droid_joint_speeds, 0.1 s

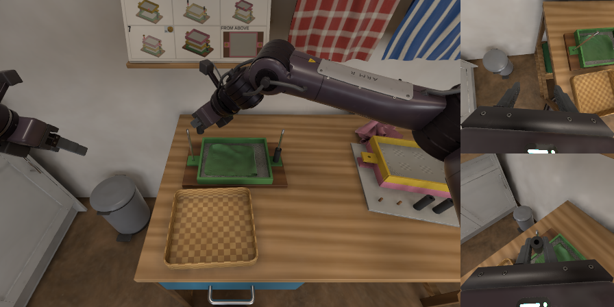R joints 97 24 -89 91 -50 -4 -78, 595 92 235, 40 58 -71, 82 -58 0, 21. L joints 134 88 -110 114 -85 9 -74, 466 385 254, 42 -17 -89, -23 -97 8, 69. Torso joints 684. Base. Head 0 47. Camera 135 3 594, 68 0 -73, 0 -100 0

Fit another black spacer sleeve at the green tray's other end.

[-0.01, -0.11, -0.01, -0.10, 0.01, -0.01, 0.00, 1.00, 0.00, 0.00, 0.00, 0.00, 0.00, 0.00, 0.00, 0.37, 0.000, 0.000, 0.000, 0.00, 0.00, 0.00]
